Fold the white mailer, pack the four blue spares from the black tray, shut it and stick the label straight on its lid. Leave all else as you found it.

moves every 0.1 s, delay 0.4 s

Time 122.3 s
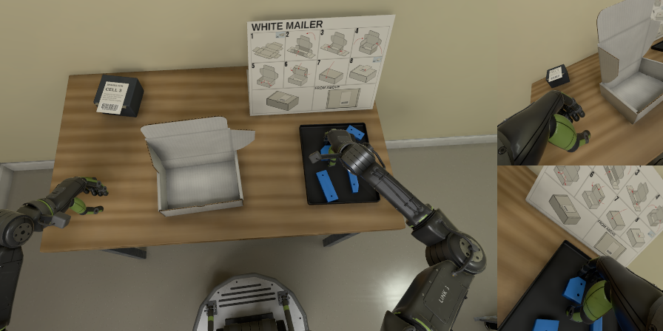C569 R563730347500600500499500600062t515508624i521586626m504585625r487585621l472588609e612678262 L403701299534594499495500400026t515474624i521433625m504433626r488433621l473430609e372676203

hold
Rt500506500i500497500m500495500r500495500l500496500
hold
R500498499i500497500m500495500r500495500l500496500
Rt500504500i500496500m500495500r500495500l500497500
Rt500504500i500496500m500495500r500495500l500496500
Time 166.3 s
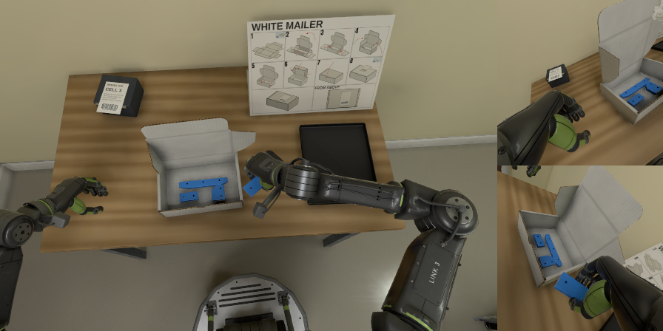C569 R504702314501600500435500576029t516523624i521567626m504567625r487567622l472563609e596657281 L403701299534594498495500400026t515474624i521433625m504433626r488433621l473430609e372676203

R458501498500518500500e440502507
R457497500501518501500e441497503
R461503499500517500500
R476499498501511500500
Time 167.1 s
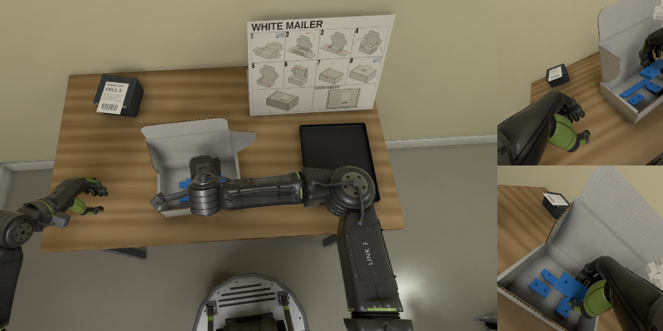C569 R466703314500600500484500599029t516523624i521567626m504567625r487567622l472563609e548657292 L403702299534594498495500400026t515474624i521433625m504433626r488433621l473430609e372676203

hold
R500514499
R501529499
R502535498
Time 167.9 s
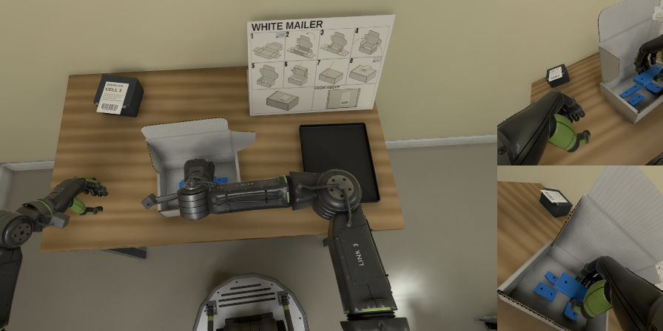C569 R464710314500600500487500599029t516523624i521567626m504567625r487567622l472563609e545661291 L403701299534594498495500400026t515474624i521433625m504433626r488433621l473430609e372676203

R501511499
hold
R501500499
hold
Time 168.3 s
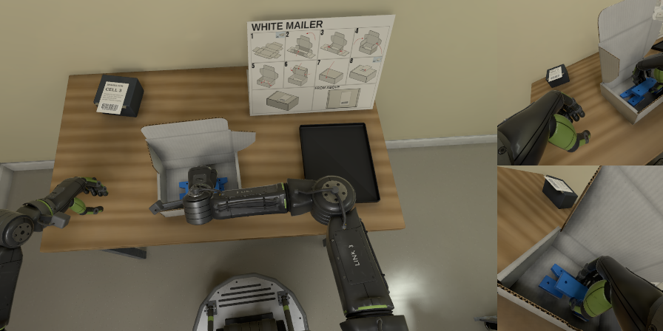C569 R464722314500600500487500599029t516523624i521567626m504567625r487567622l472563609e545667290 L403701299534594498495500400026t515474624i521433625m504433626r488433621l473430609e372676203

hold
Rt500509498i499495499m500498499r500498499
Rt500501500i500499500m500499500r500499500
Rt500498500i500502500m500502500r500502500l500502500
Rt500496500i500504500m500505500r500505500l500505500
Rt500491500i500513500m500510500r500513500l500515500
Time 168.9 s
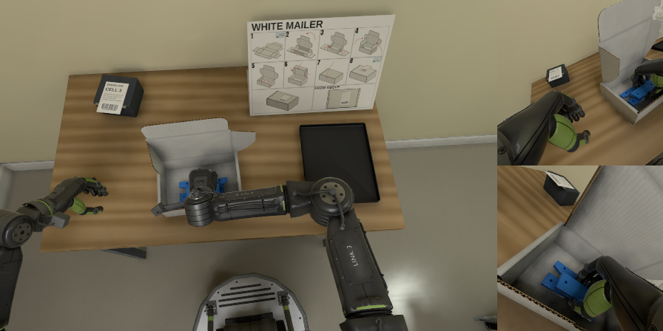C569 R464726314500600501487499599029t516523624i521567626m504567625r487567622l472563609e545669290 L403701299534594498495500400026t515474624i521433625m504433626r488433621l473430609e372676203

Rt499489499i500514499m500512500r500512500l500516500
Rt499493500i500510499r500510500l501513500
Rr500504500l501507500
Rt500501500l500504500
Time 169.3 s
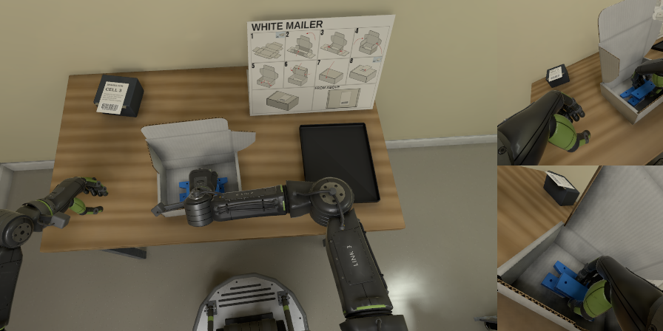C569 R464726314500600501487499599034t516520624i521569626m504570625r487569622l472565609e545669290 L403701299534594498495500400026t515474624i521433625m504433626r488433621l473430609e372676203

Rt500501500
Ri500499500
hold
hold
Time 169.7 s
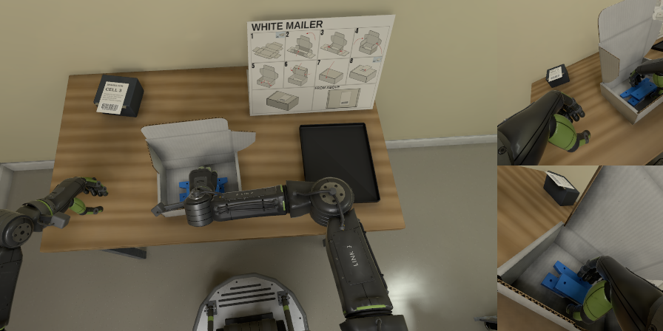C569 R464725314500600501487499599056t515511624i521582625m504581625r487582622l473583610e545669290 L403701299534594498495500400026t515474624i521433625m504433626r488433621l473430609e372676203

hold
R502489499 L511499498500499503500
R502472499 L529501496499496508500
R505460500499500501500 L542501495499494512500
R511459500499500503500e511481504 L546501494500494513500
R523468501499499506500e530486504 L545501495500494512500
R538480503498498510500e553496501 L545502495499494512500
R550490504497498513500e569505495 L545502496499495511500
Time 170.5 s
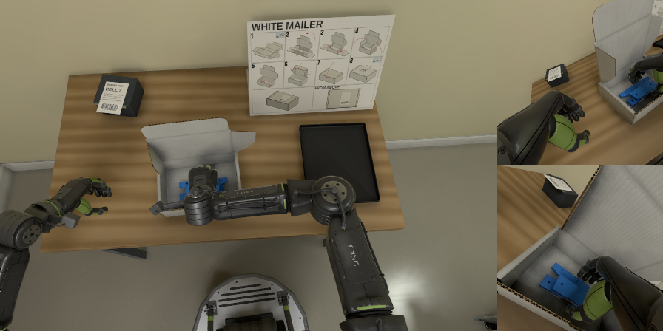C569 R464720314500600501487499599055t515512624i521582625m504582625r487582622l472584610e546666290 L408702298529596498498499400026t515474624i521433625m504433626r488433621l473430609e372676205

R555493504497497515500e575508486 L544501498500496509500
R556495503497497516500e578511476 L542502499500498506500
R555494503498498516500e573508468 L539502501500500504500
R553496504497498515500e567504463 L538504502500502502500
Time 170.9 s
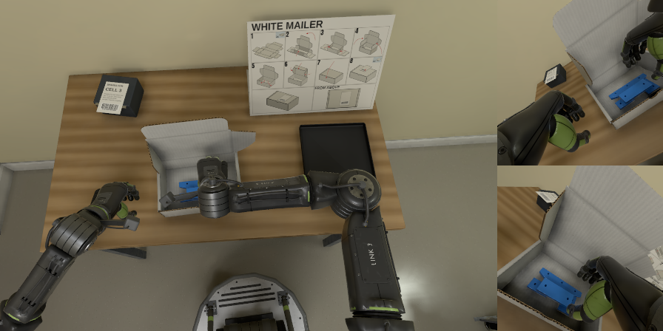C569 R473707315491600499486500599055t515512624i521582625m504582625r487582622l472584610e560661292 L427703296511599499507499400026t515474624i521433625m504433626r488433621l473430609e377684218

R549496505497498515500 L538504503500503501500
R543496508497498516500 L538505503499503500500
R535497510497499517500 L537505504500503500500
R527498514496500517500 L533507504500503500500
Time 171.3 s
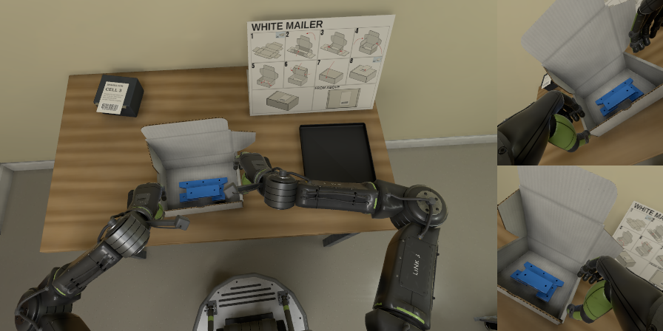C569 R496704317468595494482500598055t515512624i521582625m504582625r487582622l472584610e593665282 L445704296500600500511500401026t515474624i521433625m504433626r488433621l473430609e389690236

R518498516496501517500 L526510502
R512498517497502518500 L518515501500501499500
R510499518497502518500 L510520500
R507499514497502514500 L504523500
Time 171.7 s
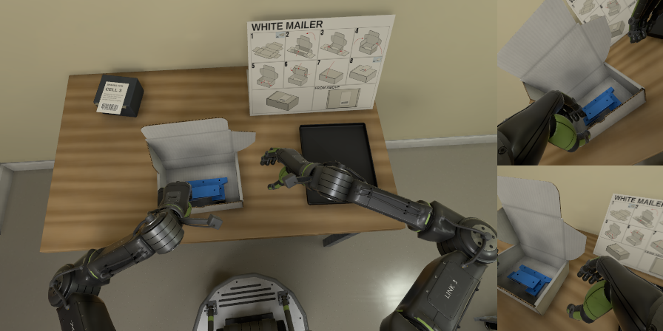C569 R514703320447584489479500598055t515512624i521582625m504582625r487582622l472584610e614665265 L461706298499600500506500400026t515474624i521433625m504433626r488433621l473430609e401695247

R503499506 L501525499
L499520499
L498510499
hold
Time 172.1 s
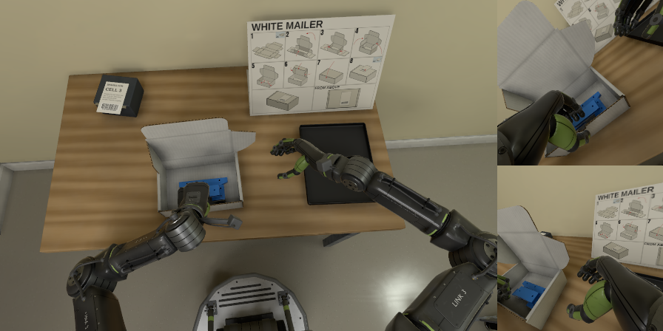C569 R520702328426566486481500598055t515512624i521582625m504582625r487582622l472584610e618667260 L470713299500600499504500400026t515474624i521433625m504433626r488433621l473430609e407699249

hold
hold
hold
hold
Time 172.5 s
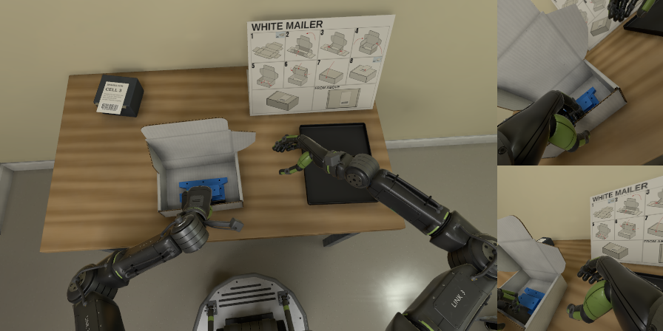C569 R521702329422561486482500598055t515512624i521582625m504582625r487582622l472584610e618668259 L471721299500600500504500400026t515474624i521433625m504433626r488433621l473430609e406702245

R498498499
L498499499
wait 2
R499499498
hold
R499499499e499507499
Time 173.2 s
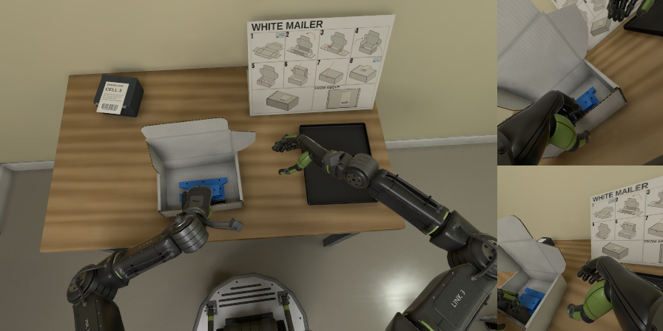C569 R521701329423562486482500598055t515512624i521582625m504582625r487582622l472584610e618668259 L471721299500600500504500400026t515474624i521433625m504433626r488433621l473430609e406702245

Re497517497
Re496521496
Re495522496
Re493524496
